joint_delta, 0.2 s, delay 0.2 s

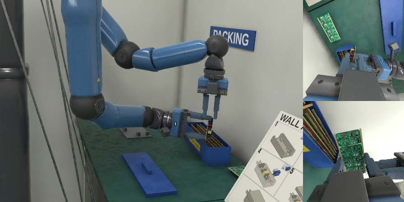R joints -39 -3 80 -91 -68 11, 522 -122 133, 87 -49 -7, 7 -2 100, 60. L joints -42 39 68 0 -107 -78, 508 -164 195, 0 0 -100, -87 50 0, 24. Torso joints 706. Base. Camera -51 -1190 511, 31 92 -24, 95 -31 5

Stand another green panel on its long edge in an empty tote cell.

R507513459446491557496 L499501498499501498500 B500500500
